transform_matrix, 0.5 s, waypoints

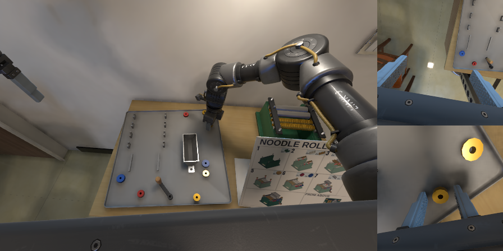R 561 -137 21, 0 0 -100, 85 -52 0, 47. L 420 400 396, 0 0 -100, -17 -98 0, 110. Base. Head -3 56. Camera 121 -4 670, 56 -3 -83, -5 -100 0
right matrix: 0.523 0.852 -0.002 0.561 0.852 -0.523 -0.003 -0.137 -0.004 0.000 -1.000 0.021; gripper: 0.047
left matrix: 0.985 -0.173 0.000 0.420 -0.173 -0.985 -0.002 0.400 0.000 0.002 -1.000 0.396; gripper: 0.110
base: 0.000 0.000 0.000
head: -0.055 0.977

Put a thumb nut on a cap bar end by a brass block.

right matrix: 0.523 0.852 -0.001 0.561 0.852 -0.523 -0.002 -0.137 -0.003 0.000 -1.000 0.021; gripper: 0.004
left matrix: 0.985 -0.173 0.000 0.420 -0.173 -0.985 -0.002 0.401 0.000 0.002 -1.000 0.395
base: 0.000 0.000 0.001
head: -0.068 0.977
